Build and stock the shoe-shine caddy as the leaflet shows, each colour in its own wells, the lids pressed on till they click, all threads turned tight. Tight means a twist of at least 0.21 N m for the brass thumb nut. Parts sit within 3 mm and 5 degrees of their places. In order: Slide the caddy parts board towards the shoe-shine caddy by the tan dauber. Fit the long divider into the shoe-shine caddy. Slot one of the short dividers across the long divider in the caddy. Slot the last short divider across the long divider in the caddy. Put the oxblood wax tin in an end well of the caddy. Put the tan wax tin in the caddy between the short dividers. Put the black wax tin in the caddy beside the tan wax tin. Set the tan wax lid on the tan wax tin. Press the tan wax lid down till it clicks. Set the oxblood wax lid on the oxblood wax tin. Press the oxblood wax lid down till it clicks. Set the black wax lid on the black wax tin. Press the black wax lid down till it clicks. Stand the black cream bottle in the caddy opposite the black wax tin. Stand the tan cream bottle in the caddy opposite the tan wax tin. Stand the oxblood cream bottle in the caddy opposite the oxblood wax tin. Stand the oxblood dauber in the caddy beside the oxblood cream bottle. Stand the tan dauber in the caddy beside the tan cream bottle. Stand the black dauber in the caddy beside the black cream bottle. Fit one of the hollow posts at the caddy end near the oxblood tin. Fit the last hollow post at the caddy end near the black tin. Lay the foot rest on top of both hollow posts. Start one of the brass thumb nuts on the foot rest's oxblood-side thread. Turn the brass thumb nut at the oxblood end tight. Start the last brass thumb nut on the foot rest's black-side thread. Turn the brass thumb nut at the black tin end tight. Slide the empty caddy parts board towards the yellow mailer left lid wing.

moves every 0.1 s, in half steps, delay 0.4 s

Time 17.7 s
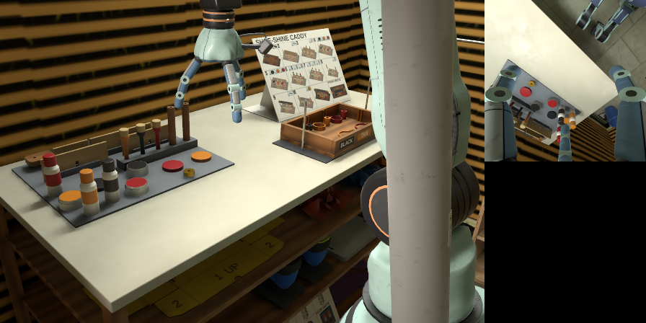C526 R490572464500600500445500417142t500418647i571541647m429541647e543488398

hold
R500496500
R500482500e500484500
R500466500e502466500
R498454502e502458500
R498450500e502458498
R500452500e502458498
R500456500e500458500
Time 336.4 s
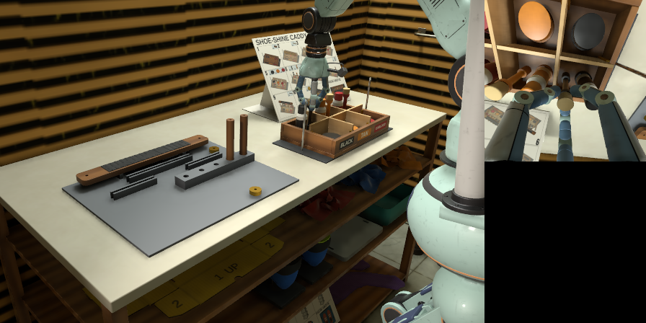C526 R556608578501600501409501458019t500483646i515508646m484509647e588490518

Rt500498500i502501500m498501500
Rt500496500i504502500m496502500
Rt500496500i504502500
Rm497502500
Rm499501500
Ri500501500
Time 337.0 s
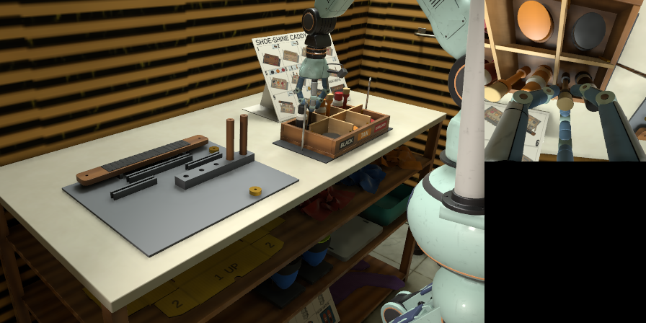C526 R556609578501600501409501458023t500481647i517509647m483510647e587490518

hold
hold
hold
hold
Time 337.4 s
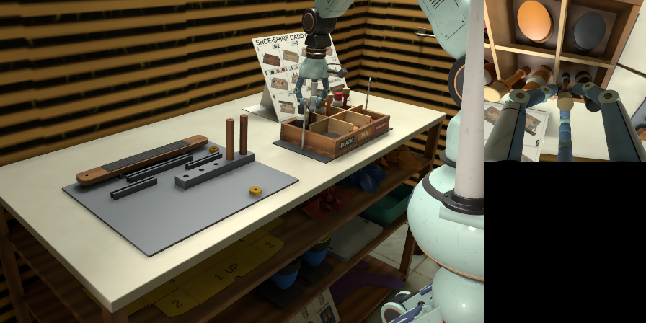C526 R556609578501600501409501458030t500478647i520511647m480511647e587490518

R500484500
R498466500t500499500i501501500m499500500
R493456494
R485456485t500499500
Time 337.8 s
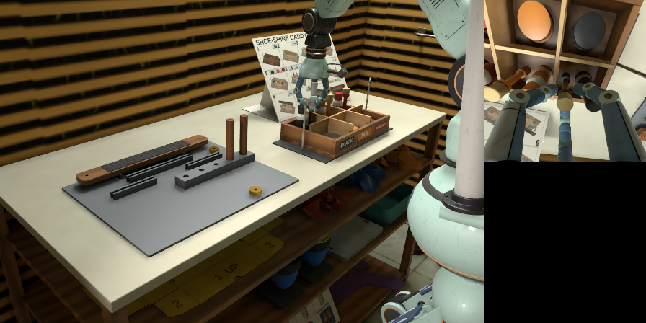C526 R556609578501600501409501458030t500477647i520511647m480512647e587490518

R463466464
R440478443
R427484430500502500500
R425486427
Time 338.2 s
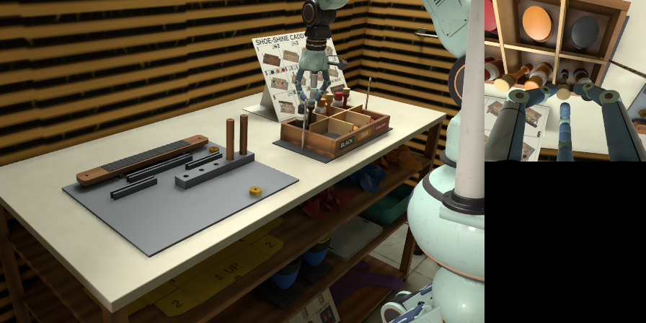C526 R555602577501600501409501458031t500477647i520512647m479511647e589487516

R425486427498502502500
R423486427498504502500
R423488427
R423488427498502502500
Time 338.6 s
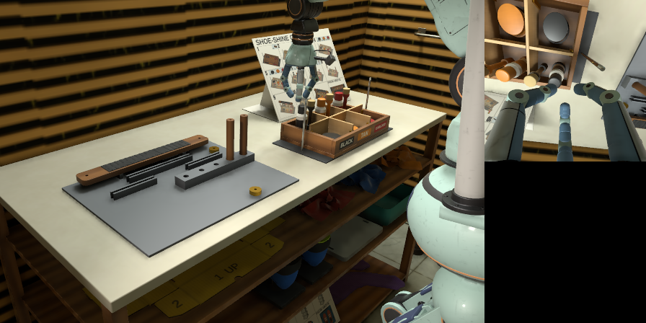C526 R542597564501600502409502458032t500476647i521512647m479512647e586484508

R427488430
R430488433498502502500
R437490440
R447496450
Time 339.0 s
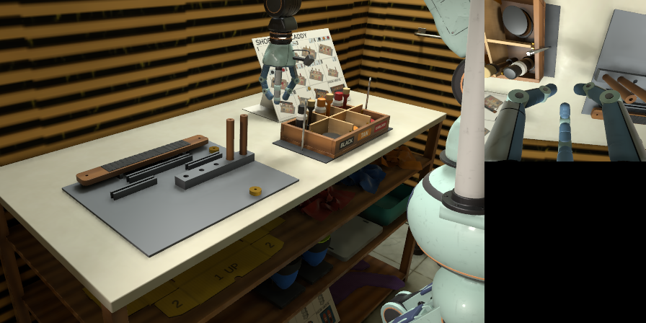C526 R527594550501600501408501460032t500476647i521512647m479512647e580482501

R457500459
R466506468498502502500
R478512479
R488514489500500500500
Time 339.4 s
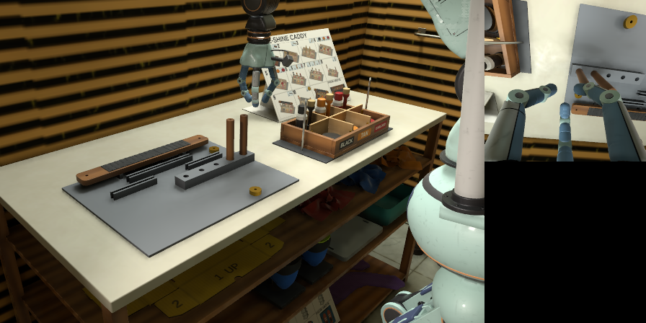C526 R512592536500600500408500461032t500476647i521512647m479512647e575483496

R496508497
hold
hold
hold
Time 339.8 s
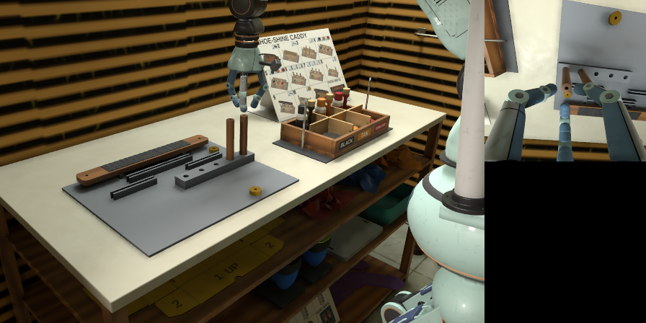C526 R504593528500600500407500462032t500476647i521512647m479512647e571485494

hold
R500518500
R500538500
R500552502
R500558502
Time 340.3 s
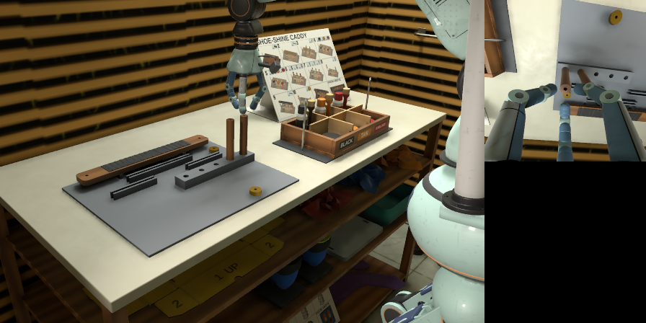C526 R504594528500600500408500462032t500476647i521512647m479512647e570486494

R500558500
R500550500
R500538500
R500526500
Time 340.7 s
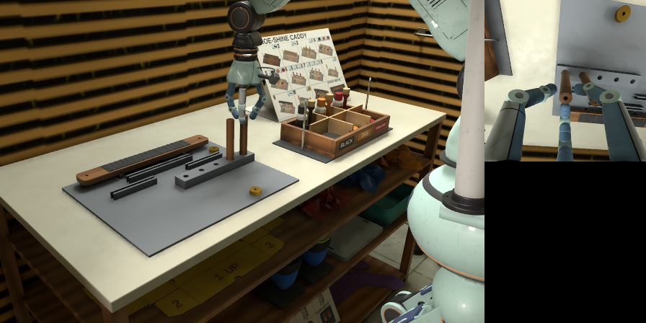C526 R504603528500600500408500462032t500476647i521512647m479512647e567488495

R500512500
R500504500
hold
Rt500505500i495497500m505498500
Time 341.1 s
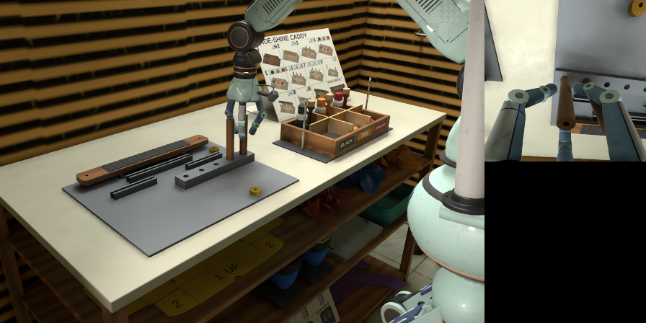C526 R504613528500600500408500462032t500476647i521512647m479512647e563493498

hold
Rt500505500i495497500m505498500
Rt500505500i495496500m505497500
Rt500505500i495497500m505497500
Rt500505500i495497500m505497500
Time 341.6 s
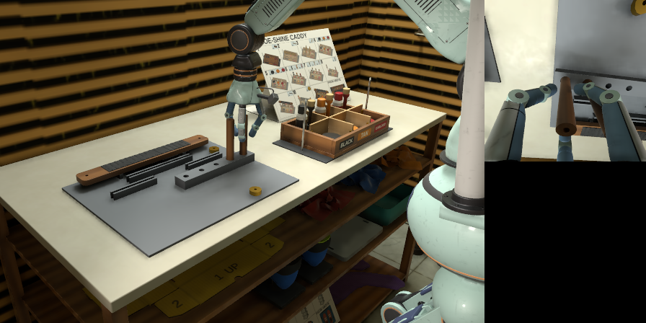C526 R504614528500600500408500462030t500477647i520512647m480511647e563494498

Rt500503498i495497497m504497497
Rt500509495i488493492m511493493
Rt500514492i482489488m518490488
Rt500516492i481489488m519489488
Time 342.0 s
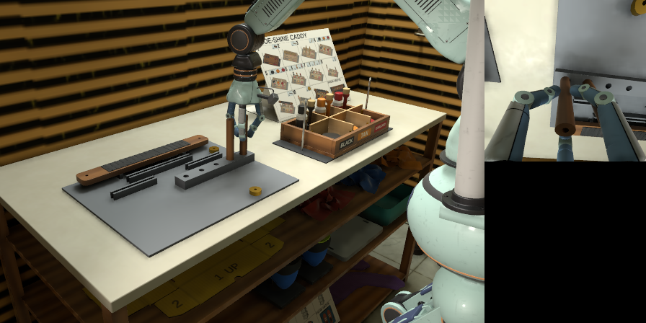C526 R504614528500600500408500462018t500483647i515508648m485509647e563494498

hold
hold
R500482500
R500462500i483488488
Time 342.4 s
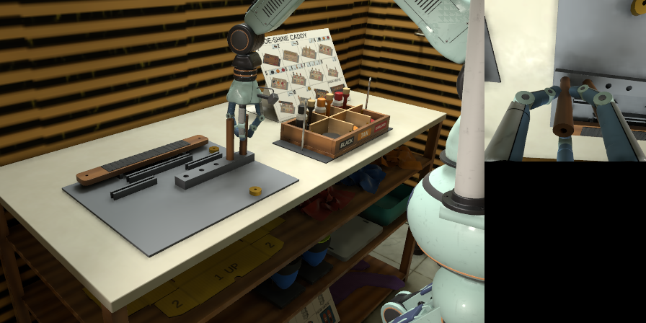C526 R504614528500600500408500462015t500484646i512508646m487508646e563494498

R502444500
R507430504
R519424516
R535422528i486488491m513487491
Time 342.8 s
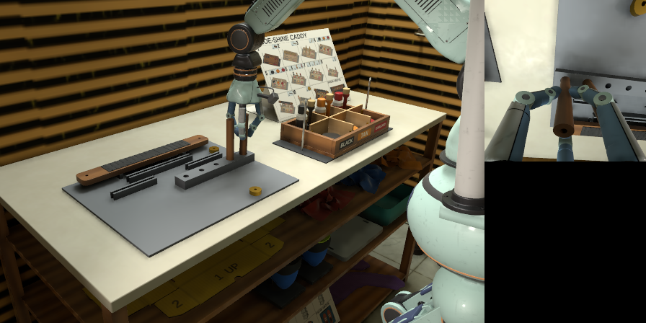C526 R504612528500600500408500462014t500485646i512508646m487508646e563493498

R553434542
R566448555
R575462562i487487491m513486490
R580472566
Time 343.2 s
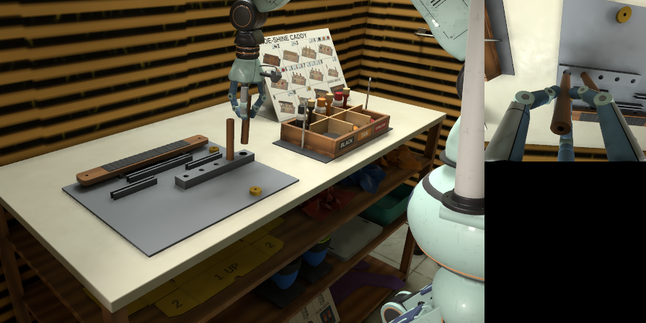C526 R505600529500600500408500462013t500483647i511508645m490509645e570486495

R584480566
R584484566t500517491m512486491
R582486568500502500500
R584486568i488487492m512486491
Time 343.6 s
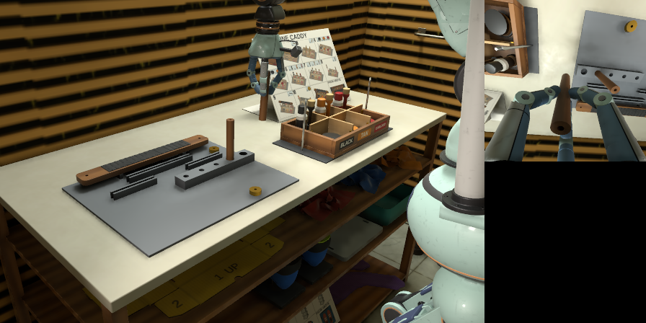C526 R519586541499600500408499462013t500483647i510508645m489509645e581480496

R582484566
R582484566
R582486568
R582486568t500519490i489487492m511486491
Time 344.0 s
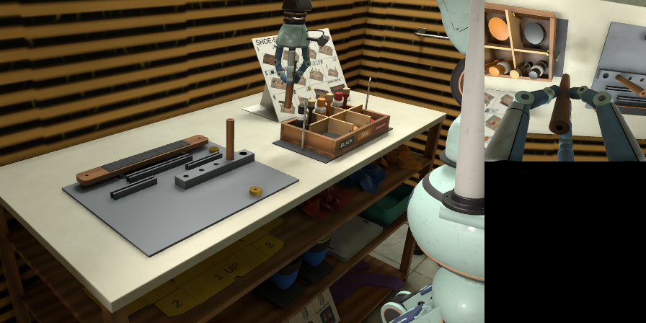C526 R538582555499600499407499462013t500483647i510507645m489508645e589477499

R582486568
R582484566
R582486566
R582486568502502498500i490487493m511486492
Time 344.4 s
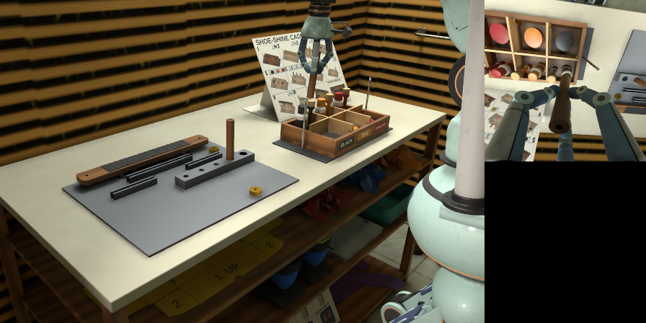C526 R556578570499600499407499463013t500482647i510507646m489507645e595476503

R582486568
R582484566
R581486564500500498500
R577486563
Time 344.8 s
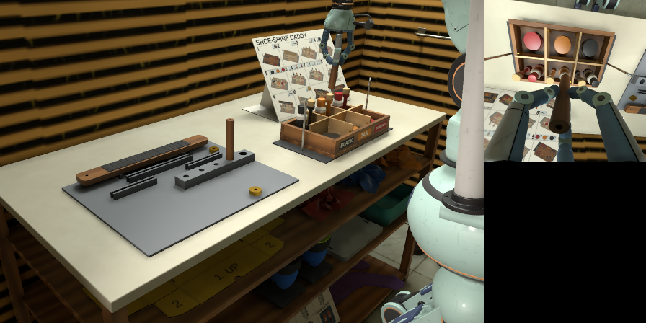C526 R572575583499600499407499463013t500482647i510506646m489507645e601478509

R570490557i491487493m510486492
R559492549
R549498539
R539506530
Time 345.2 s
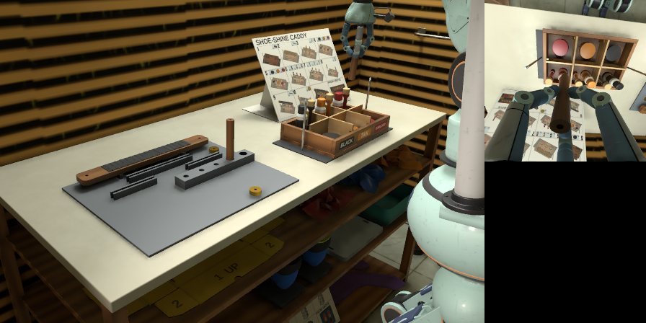C526 R593572599499600499407499463013t500482647i511506646m489507646e606483518

R525512519t500520489i492487493m509486492
R512514511
R503508505
hold
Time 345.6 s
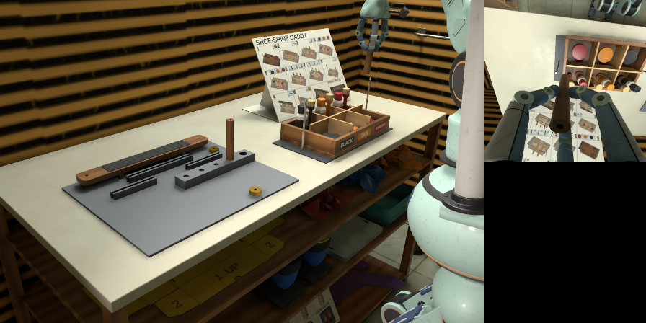C526 R606570610500600499407499463013t500482647i511506646m488507646e611488526

hold
hold
hold
R498500500500500498500
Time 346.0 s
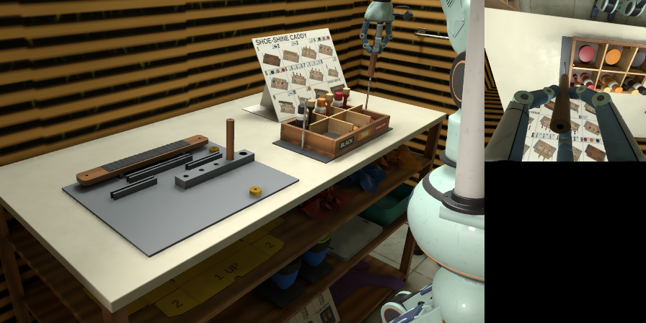C526 R610572613500600499407499464013t500482647i511506646m488507646e613491528

R498502498501500496500
R496502497501500494500
R496502499499500494500
R496502499
R498506500500500498500
R500506500
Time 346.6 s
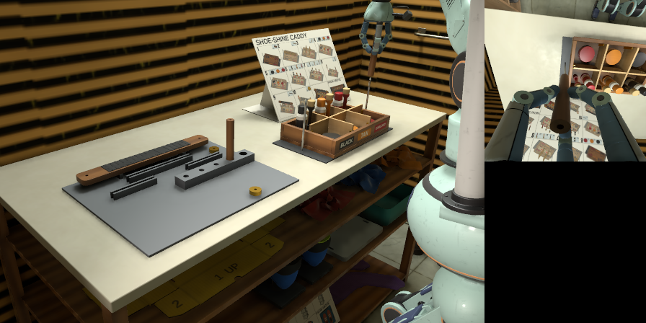C526 R610573613501600500407501463013t500482647i511506646m488507646e612490528

R500506500
R500508500
R500510500
R500512500
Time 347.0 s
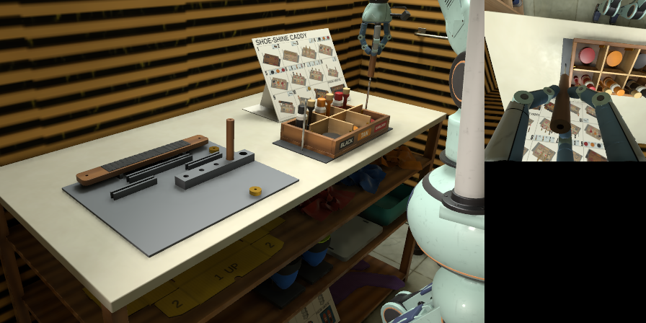C526 R609573613504600500407504464013t500482647i511506646m488507646e611491528

R500512500
R500510500
R500510500
R500510500t500521489i493487494m508486493
